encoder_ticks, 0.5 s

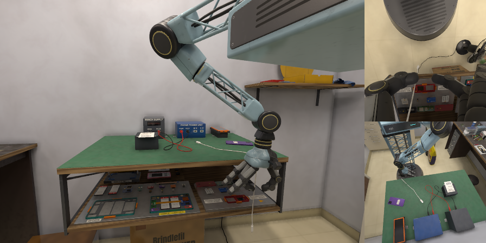R joints -30 90 -36 133 -47 -56 -9, 371 -93 726, 1 3 -100, 33 94 4, 28, tips 0 -27 158, 30 122 159, 0 24 160, -30 125 157. Torso joints 696. Camera -81 423 1076, 92 -38 -12, -38 -92 1
1708,3075,1638,3560,1514,1411,1950,28,0,-27,158,30,122,159,0,24,160,-30,125,157,696

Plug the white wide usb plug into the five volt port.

1678,3003,1581,3626,1445,1400,1935,20,0,-25,158,30,125,157,0,22,160,-30,124,157,698
